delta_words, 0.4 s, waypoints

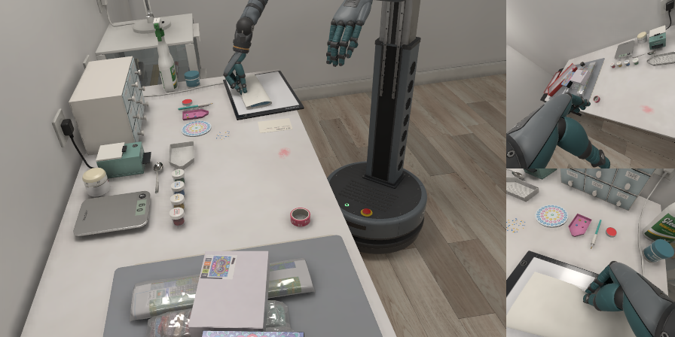R -99 693 1478, 36 90 -26, -93 35 -7, 0, tips 14 41 126, 16 53 126, 6 43 69, -10 41 61, -21 40 55. L 187 410 1051, 0 100 0, 62 0 79, 96, tips 15 12 123, 21 -106 124, 4 -106 125, -13 -107 122, -28 -104 102. Camera 1459, -5 58 82, 100 9 0

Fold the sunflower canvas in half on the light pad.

R left 2 down 2 near 1 tipnear 3 tipleft 13 open 1t500493498i499506499m500500506r500499504l500500503 L right 0
